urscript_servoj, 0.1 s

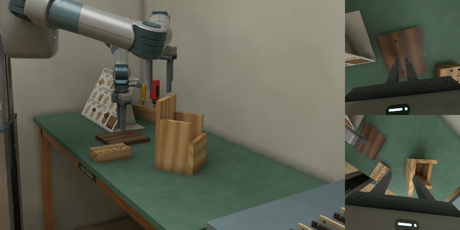R joints 73 30 -77 115 77 -96 29, 528 -84 302, 3 6 -100, 80 -60 -1, 74. L joints 63 43 -110 123 50 -71 113, 389 195 64, 0 -1 -100, 38 -93 0, 20. Torso joints 881. Base. Camera 324 -1676 599, 16 96 -25, 99 -15 3
servoj([1.2800, 0.5229, -1.3503, 2.0118, 1.3500, -1.6778, 0.5137]) # right
rq_move(107) # right
servoj([1.0991, 0.7456, -1.9285, 2.1420, 0.8717, -1.2353, 1.9727]) # left
rq_move(216) # left
set_torso([0.881])
set_base([0.000, 0.000, 0.0000])

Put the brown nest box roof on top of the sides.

servoj([1.2244, 0.4100, -1.4063, 2.0855, 1.2808, -1.7000, 0.8003]) # right
rq_move(97) # right
servoj([1.1862, 0.7512, -1.9705, 2.1770, 0.9258, -1.2251, 1.7354]) # left
rq_move(208) # left
set_base([0.000, 0.000, -0.0004])
